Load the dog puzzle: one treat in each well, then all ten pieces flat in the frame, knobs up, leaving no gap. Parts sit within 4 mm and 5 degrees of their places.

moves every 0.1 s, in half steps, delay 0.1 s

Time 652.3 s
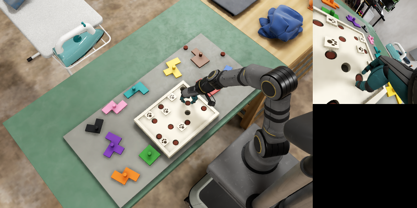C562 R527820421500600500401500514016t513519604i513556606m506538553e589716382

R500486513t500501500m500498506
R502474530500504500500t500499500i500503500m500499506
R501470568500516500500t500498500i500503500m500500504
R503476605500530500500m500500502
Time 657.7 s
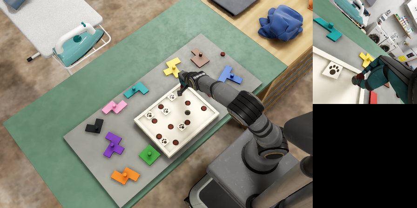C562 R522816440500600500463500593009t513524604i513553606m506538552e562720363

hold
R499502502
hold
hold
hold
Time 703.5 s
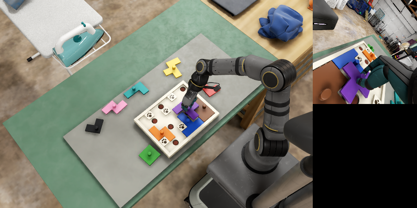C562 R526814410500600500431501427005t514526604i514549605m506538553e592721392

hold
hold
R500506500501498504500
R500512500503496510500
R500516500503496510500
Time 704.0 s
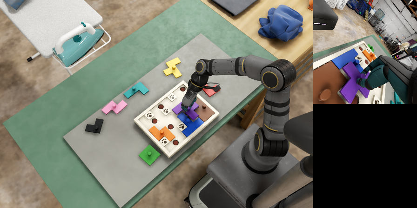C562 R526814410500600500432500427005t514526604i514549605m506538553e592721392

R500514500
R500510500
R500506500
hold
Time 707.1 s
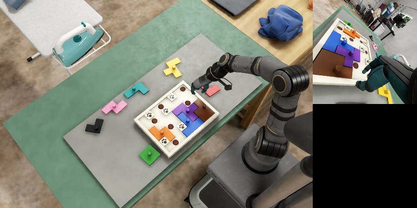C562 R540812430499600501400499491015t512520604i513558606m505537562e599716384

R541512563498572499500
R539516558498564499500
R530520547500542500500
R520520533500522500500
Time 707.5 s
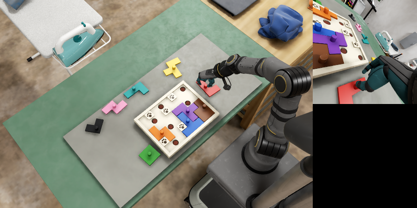C562 R547815441499600500406499534015t512520604i513558606m505537562e600716383

R510516519
R504512508
R501508503
hold
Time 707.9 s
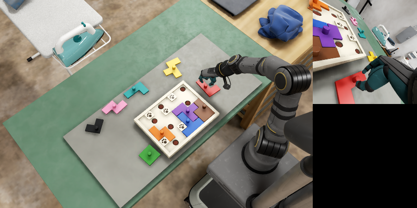C562 R549817444499600500408499539015t512520604i513558606m505537562e601717386

hold
hold
R498512499
R500522500
R500526500
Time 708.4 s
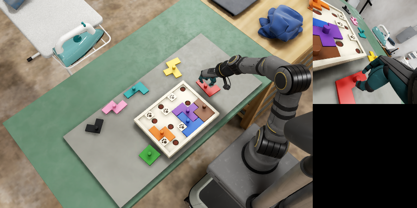C562 R549818444499600500408499539015t512520604i513558606m505537562e601718387

R500522500t500502500i500496500
R500516500t500504500i500494500
R500510500t500504500i500494500
Rt500504500i500494500
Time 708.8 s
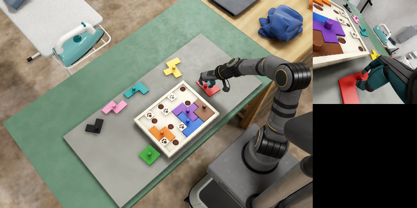C562 R549823444499600500408499539012t513522604i513555606m505537562e603720390

Rt500504500i501494500
R499500502i501493499
Rt500501500i500496499
Rt501506498i501492497m500500499
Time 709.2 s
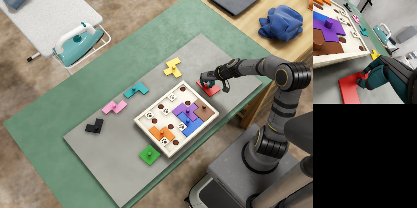C562 R549823444499600500408499539006t513525605i513550606m505537562e603720391

Rt501512496i502489495m500500497
Rt501513496i502489496
R500496500t501513496i502489496m500500497
R499480497m500500497
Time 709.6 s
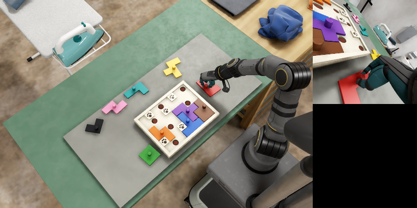C562 R549823444499600500408499539005t513525604i513548605m505537560e603720391

R498458495i502488496
R491434484500494500500m500500497
R484422469500486500500
R472428448500468500500
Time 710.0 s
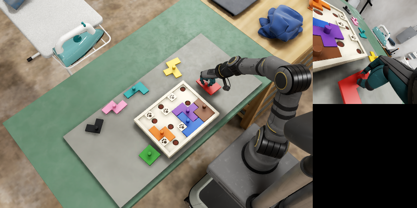C562 R548817443499600500408499538005t512526604i514549606m505537557e601717385

R462444427498448499500t502512497m500500498
R451464411498430499500
R445482398498420499500
R441492390500414500500m500501498
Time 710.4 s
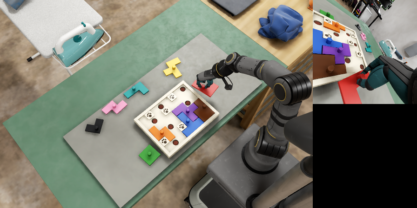C562 R542806431500600500401500512005t513525604i514549606m505537554e597713375

R440496388500412500500
R438496387498412499500
R438496387498412499500
R441496386497412501500
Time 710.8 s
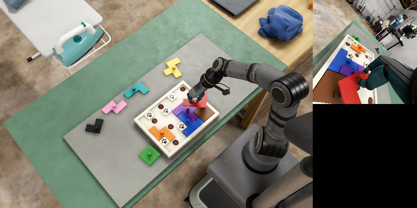C562 R532805411500600501409500459005t513525604i514549606m505538552e594713375

R440496388497412501500
R440500388498414499500
R441506392500418500500
R449522404500438500500
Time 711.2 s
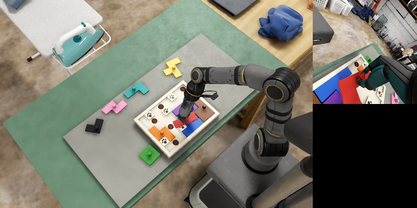C562 R521804390500600500444500417005t513525604i514549606m505538552e590715381

R460534422499460502500
R475540451
R488536474
R494528492
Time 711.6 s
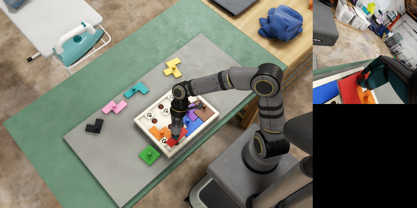C562 R513809375500600500471500404005t513525604i514549606m505538552e582720388

R498516499500500500500
R500508500
R502504501
hold
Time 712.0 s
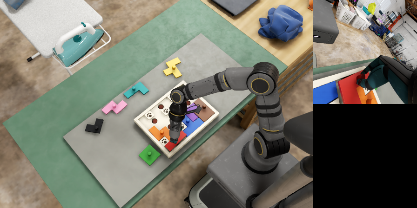C562 R512813374500600500471500404005t513525604i514549606m505538552e580722390

R501500503
hold
hold
R499504502497506501500
R499510502496512501500
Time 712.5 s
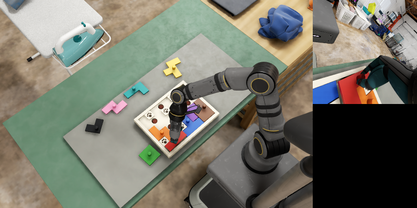C562 R512814374500600500471500404005t513525604i514549606m505538552e580722390

R500512500
R502514501497506501500
R502510501
R502506501
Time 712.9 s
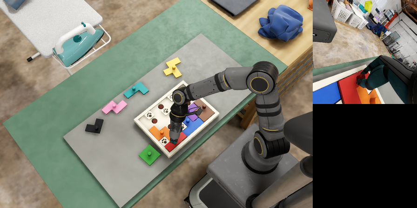C562 R512816374500600498466498406005t513525604i514549606m505538552e580722391

R499502502
Rt503512496
hold
hold
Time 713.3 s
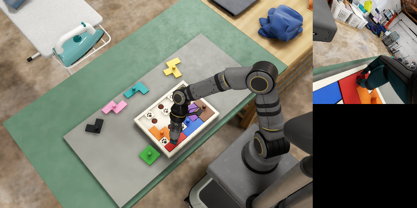C562 R512817374499600498466498406005t513526604i514549606m505538552e580723392

R502502501
R502504501t501509497i501491497
R502506501t500503499i500497499
Rt500499500i500501500
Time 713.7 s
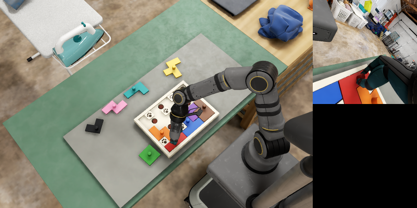C562 R512817374499600498466498406006t513525604i513549606m505538552e580723392

R500502500t500499500i500501500
Rt500498500i500502500
Rt501498500i500502500
Rt501495500i500507500m500500501
Rt500495500i500507500m500500502
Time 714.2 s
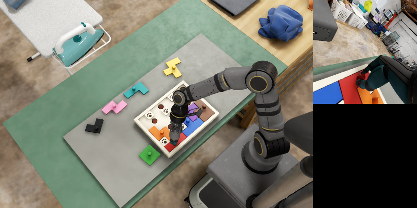C562 R512818374499600498466498406010t513523604i513551606m505538552e580723392

Rt499498500m500499506
R502496501t499501500m500500505
R502482501m500500505
R500468500500502500500m500500502
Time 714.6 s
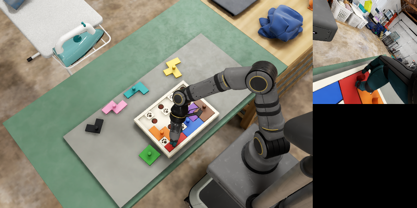C562 R512818374499600498466498406016t513519604i513558606m505537557e580723392

R487462495500506500500m500500502
R472468490500514500500m500500502
R450482480501536498500
R431494473503562499500
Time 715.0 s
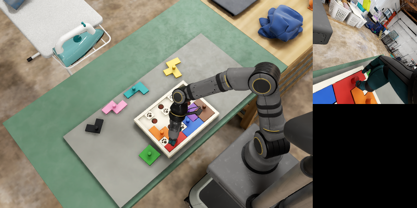C562 R510812373499600498462498407015t513520604i513558606m505537560e581721389

R420504467503578499500m500500501
R417508466502584501500
R418514467502584501500
R424518469502576501500m500499501
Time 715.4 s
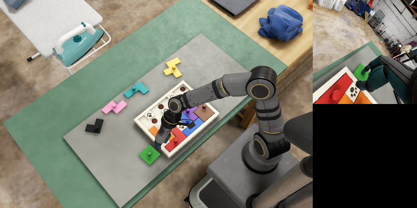C562 R497812367500600499428500431015t513520604i513558606m505537561e577719384

R441520475501554503500
R459522483499530502500
R479518493
R492512499
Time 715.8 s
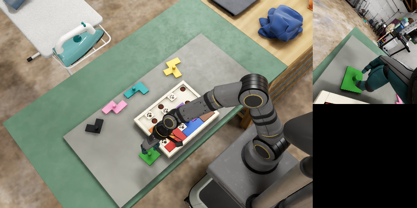C562 R486816362500600500408500461014t513520604i513558606m505536562e570720377

R500508500
hold
hold
R499500502
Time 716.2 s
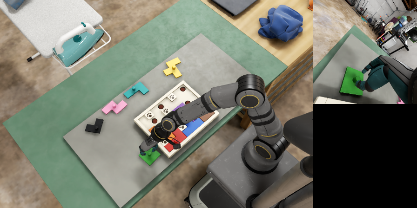C562 R485818362500600500407500463014t513520604i513558606m505536562e568721378

hold
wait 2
R501510503
R501520503
R501526503
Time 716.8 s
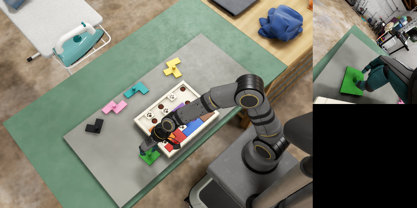C562 R485819362500600500407500463014t513520604i513558606m505536562e568721378

R502522501t500502500i499496499
R502514501t500504500i500494499
R502508501i500495500
Rt500504500i500496500
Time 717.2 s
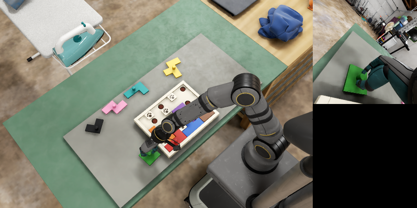C562 R485823362500600500407500463010t513523604i513554605m505536562e566723380

Rt500503500i500496500
Rt500503500i500495500
Rt500499500i500499500
Rt500504499i501496498m500500499
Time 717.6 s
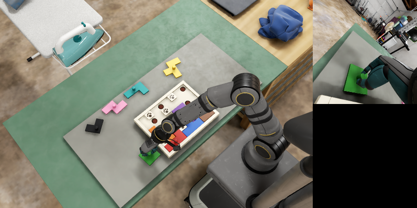C562 R485823362500600500407500463006t513525604i513551606m505536562e566723380

Rt501509498i502492497m500500497
Rt501512496i502490496
R500496500m500500497
R500480500t501511497i501489497m500500497
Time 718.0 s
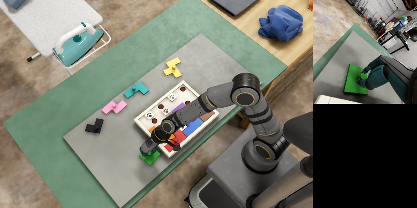C562 R485823362500600500407500463004t513527604i514550605m505536560e566723380

R501460503
R506438508m500500497
R510426514i502489496
R517426525500502500500
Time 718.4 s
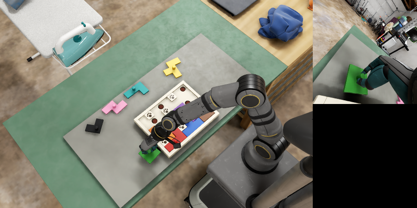C562 R485815363500600500407500463004t513526604i513550605m506537556e569720378

R525436538m500500498
R534452553500504500500
R542466566500504500500
R553484585500506500500i501490496m500501498
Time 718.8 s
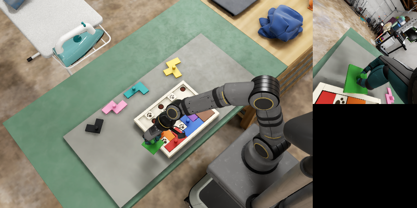C562 R490805370500600500407500464004t513526604i514549605m506537554e577715373

R563496599498508499500
R566506606498508499500
R566514602501508498500
R555526585501506498500
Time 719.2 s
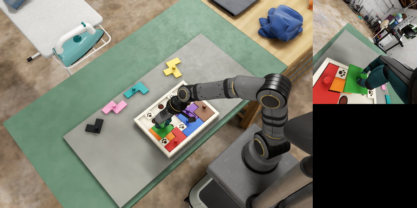C562 R500804387499600499405499469005t513526604i513550605m506538553e584714373

R544534567
R528538542
R515536524
R507526511
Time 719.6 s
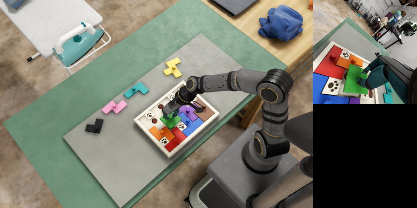C562 R507810398500600500404500471005t513526604i513550605m506538553e586715378

R502516505
R502508501
R500504500
R500502500
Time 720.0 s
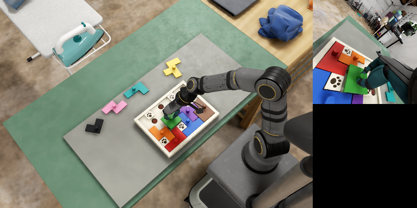C562 R508813399500600500404500471005t513526604i513550605m506538553e585716382

hold
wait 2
R500504500499504502500
R500510500499506502500
R499514502499506502500
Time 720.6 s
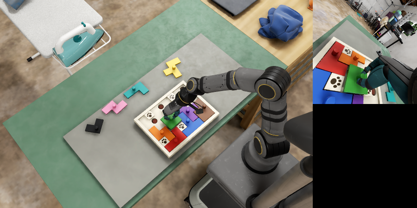C562 R508814399500600500404500471005t513526604i513550605m506538553e585716382

R499514502
R499510502
R500508500
hold
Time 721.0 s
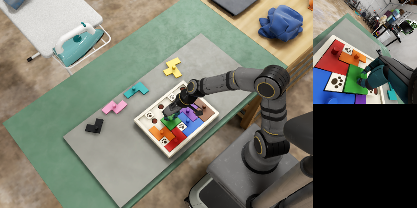C562 R508816399499600499404499474005t513526604i513550605m506538553e585717384

hold
hold
R502502501
R504504501t501509498i501493498
R504504501t500503499i500497499
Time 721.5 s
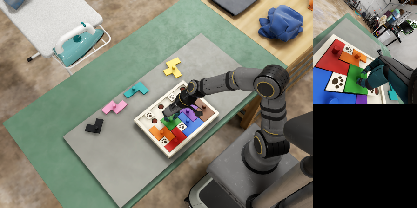C562 R508817398499600499404499474005t513526604i513550605m506538553e585717384

R502504501t500499500i500501500
Rt500498500i500501500
Rt500498500i500501500
Rt500498500i500502500
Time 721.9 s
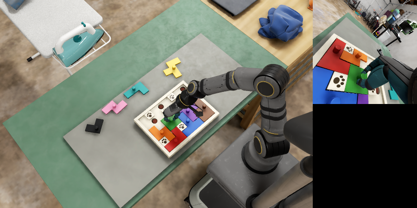C562 R508818398499600500404499474007t513525604i513551605m506538553e585718385

Rt500496500i500505500m500500501
Rt500497500i500505500m500500502
Ri500504500m500499506
R499496502m500499507
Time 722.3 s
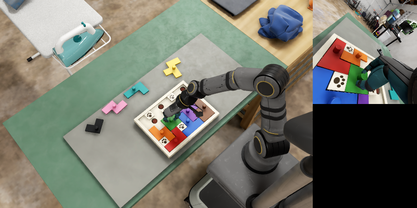C562 R508818398499600499404499474013t513521604i513556605m506537554e585718385

R499484502m500499506
R499472504m500500504
R489468513500502500500
R475472527500504500500
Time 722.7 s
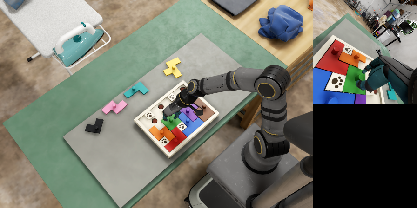C562 R508815399499600500404499474014t513521604i513558605m506536561e585717383

R452480551500514500500
R432490573500524500500
R415498591500534500500
R406504598500540500500
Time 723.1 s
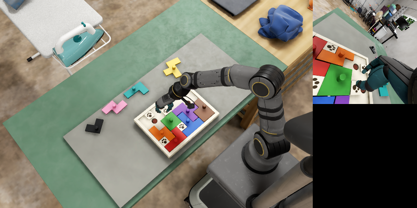C562 R498812408499600499401499483014t513521604i513558605m506536562e581719385

R400506602502542501500
R400508602502542501500
R406508598502540501500
R413508590502538501500
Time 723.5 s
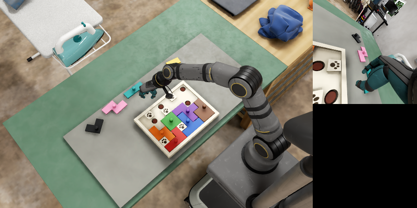C562 R481813426500600499400500509014t513521604i513558605m506536562e568728390

R426510576502530501500
R440512561502522501500
R459516545
R475518529
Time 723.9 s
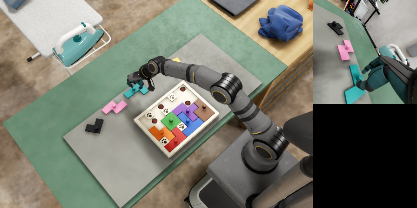C562 R468815439501600499403501526014t513521604i513558605m506536562e554741392

R488514517
R495510507
R499506502
R500504500
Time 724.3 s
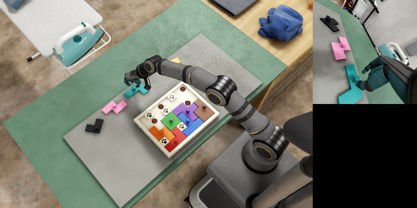C562 R465817442500600500404500527014t513521604i513558605m506536562e551747394

hold
hold
R502500501
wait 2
R502510501
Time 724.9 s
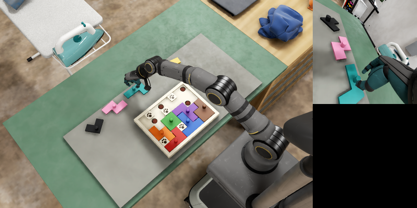C562 R465818442500600500404500527014t513521604i513558605m506536562e551747394

R502520501
R504526501
R502522501t500503500i499498500
R502516501t500505500i500496500
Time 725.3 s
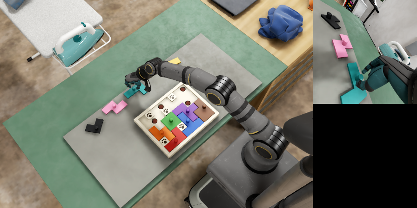C562 R465821442500600500404500527014t513521604i513558605m506536562e551748394

Ri500495500
R502504501t500504500i500495500
Rt500504500i500495500
Rt500504500i500495500
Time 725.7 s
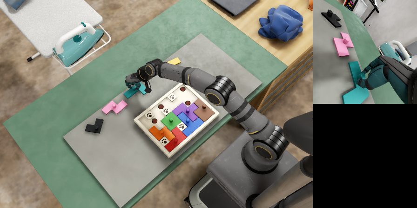C562 R465823442500600500404500527006t513526604i513553606m506536562e551749395

Rt500502499i500497499
Rt500506498i501492497m500500499
Rt501511496i502488495m500500497
Rt501512496i502489496
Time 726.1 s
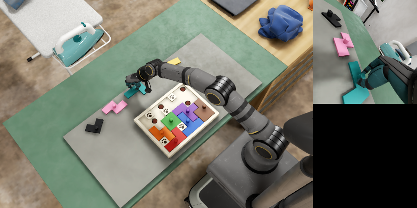C562 R465823442500600500404500527005t513526604i513551605m506537561e551749395

R502496501t501512496m500500497
R503482499m500500497
R505466498
R514454490m500500497
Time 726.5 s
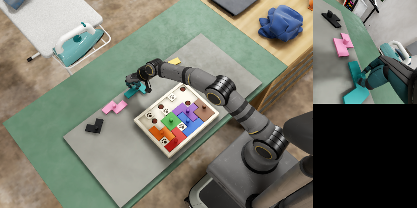C562 R466821442500600500404500527004t513527604i513550605m506537557e551748394

R526448482
R540452472
R549460462m500500498
R562470452e544426465
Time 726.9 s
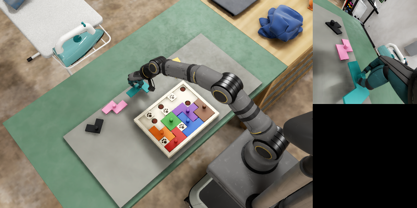C562 R470813438500600500404500527004t513527604i513550605m506537555e555740392

R573478445
R584486436m500501499
R591492430
R585498433
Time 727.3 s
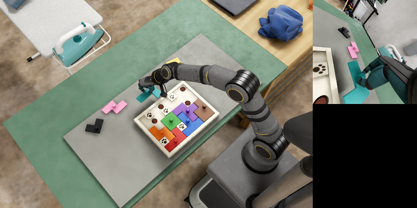C562 R483810428499600500404499527004t513527604i513550605m506537553e565726386

R573504443499498497500
R552512461
R533518478
R517518489
